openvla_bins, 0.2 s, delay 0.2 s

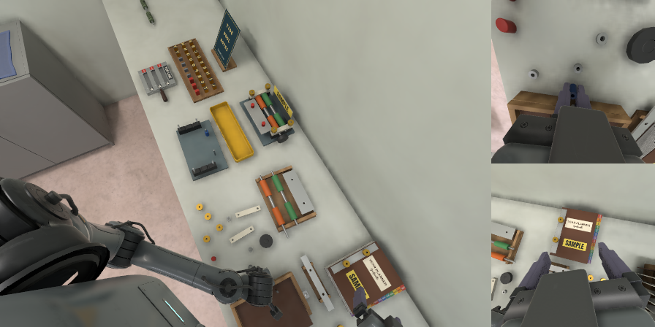R 337 372 606, 38 -10 92, 75 62 -24, 94. L 34 390 790, 0 36 93, 90 -40 15, 15. Base. Head 42 69. Camera 902, 0 -36 -93

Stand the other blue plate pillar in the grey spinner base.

128 128 128 128 128 128 255 127 114 103 128 128 129 0 128 128 128 128 128
